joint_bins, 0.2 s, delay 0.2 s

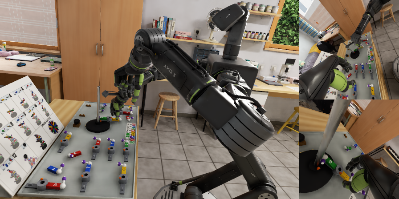R joints 77 -1 -94 69 48 -101 120, 538 8 50, -1 0 -100, 65 -76 -1, 34, tips 15 21 124, 24 69 125, 6 71 125, -10 41 59, -22 41 52. L joints 99 88 -70 118 112 -79 -12, 365 327 310, 0 0 -100, -70 71 0, 31, tips 15 -24 125, 24 -70 126, 6 -70 125, -10 -40 66, -21 -39 59. Torso joints 388. Base. Camera 197 905 547, 16 -91 -37, -97 -22 11

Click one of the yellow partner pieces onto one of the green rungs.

126 132 126 131 126 132 125 83 128 128 128 128 128 128 128 128 128 128 128 128 128 127 129 128 128 128 128 128 128 128 82 128 128 128 128 128 128 128 128 128 128 128 128 128 128 128 128 128 128 128
